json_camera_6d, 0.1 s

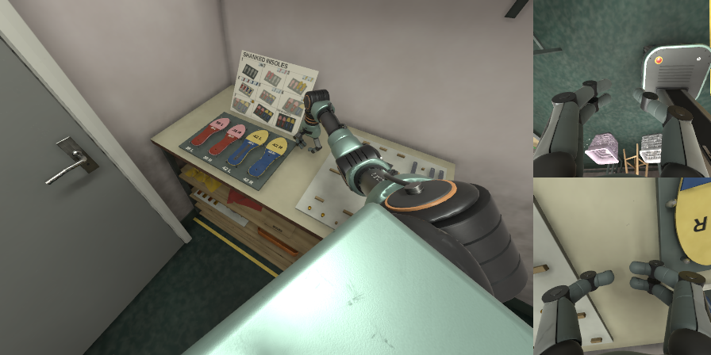R 175 -126 892, 0 61 79, -72 -55 42, 19, tips 0 -19 129, 12 17 131, -12 17 131. L -326 549 507, -9 68 72, 86 -31 40, 30, tips 0 24 145, 12 -23 147, -12 -23 147. Base. Head -36 52. Camera 1512, 0 -61 -79
{"right": {"position": [0.175, -0.126, 0.892], "rotation": [-0.692, 0.572, -0.440, -0.721, -0.548, 0.424], "gripper": 0.019, "thumb": [0.000, -0.019, 0.129], "index": [0.012, 0.017, 0.131], "middle": [-0.012, 0.017, 0.131]}, "left": {"position": [-0.326, 0.549, 0.507], "rotation": [-0.501, -0.658, 0.562, 0.861, -0.314, 0.400], "gripper": 0.030, "thumb": [0.000, 0.024, 0.145], "index": [0.012, -0.023, 0.147], "middle": [-0.012, -0.023, 0.147]}, "base": [0.000, 0.000, 0.000], "head": [-0.630, 0.908]}

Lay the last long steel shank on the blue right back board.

{"right": {"position": [0.175, -0.126, 0.892], "rotation": [-0.692, 0.572, -0.440, -0.722, -0.548, 0.423], "gripper": 0.019, "thumb": [0.000, -0.018, 0.129], "index": [0.012, 0.017, 0.131], "middle": [-0.012, 0.017, 0.131]}, "left": {"position": [-0.326, 0.549, 0.507], "rotation": [-0.501, -0.658, 0.562, 0.861, -0.314, 0.400], "gripper": 0.030, "thumb": [0.000, 0.024, 0.145], "index": [0.012, -0.023, 0.146], "middle": [-0.012, -0.023, 0.146]}, "base": [-0.037, -0.045, -0.074], "head": [-0.629, 0.908]}
